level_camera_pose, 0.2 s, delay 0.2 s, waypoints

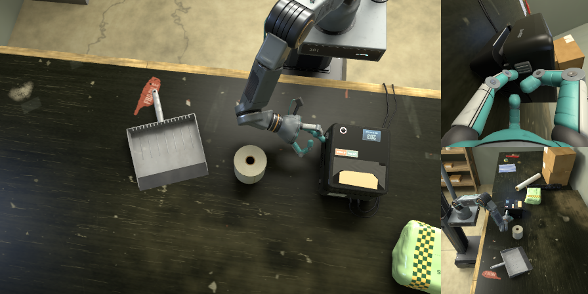R 272 1127 405, 93 26 -27, -11 -51 -85, 10, tips 0 -1 147, 16 9 109, -17 10 109. Camera 1226, -4 95 32, 100 5 0
R568782351593526473489449415010t500500500i500500500m500500500

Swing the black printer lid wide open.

R568784352593526474490449415011t500501500m500499501
